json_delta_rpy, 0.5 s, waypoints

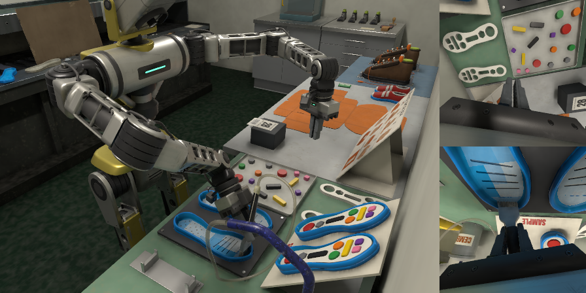R 485 -57 875, 68 -15 -71, -8 96 -28, 21. L 480 298 1016, 0 -1 -100, -94 34 -1, 5. Base. Camera 806 -603 1512, -53 68 -51, 79 61 -1

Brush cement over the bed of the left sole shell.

{"right": {"position": {"x": -47.9, "y": -6.8, "z": -2.9}, "rotation": {"roll": 0.1, "pitch": 0.3, "yaw": 0.1}, "grip": 0.00}, "left": {"position": {"x": 0.2, "y": 0.4, "z": 0.3}, "rotation": {"roll": 0.1, "pitch": -0.2, "yaw": -0.1}, "grip": 0.07}, "base": {"forward": -0.1, "left": 0.0, "turn_left": 0.0}}
